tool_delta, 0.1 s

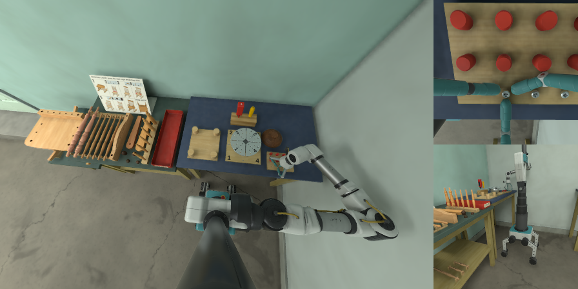R 417 1011 215, 0 100 -1, 81 0 -58, 17, tips 0 -15 168, 14 7 168, -13 7 168. Base. Camera 1852, -1 93 36, 100 1 0

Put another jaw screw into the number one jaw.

R500501504500500500490t500505500i495498500m505497500 B500500500
